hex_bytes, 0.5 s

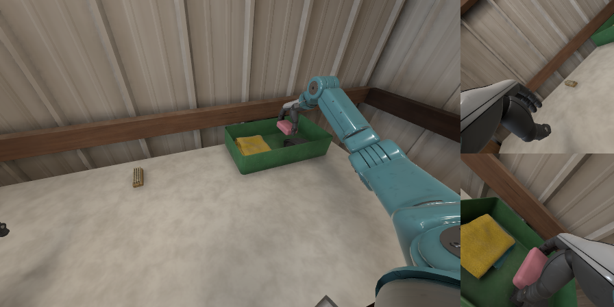R 237 371 654, 0 100 2, -31 -2 95, 80, tips 15 1 125, 21 96 126, 4 96 125. L -432 333 147, -8 91 40, 19 41 -89, 37, tips 15 -21 124, 21 -73 125, 4 -73 125. Base. Head -32 38. Camera 509, 0 62 79, 100 0 0

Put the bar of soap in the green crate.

81F80FA228007FF7E35237F48077FF8008008008008008008008008008008008009BA800800800800800800800800800800800800800800
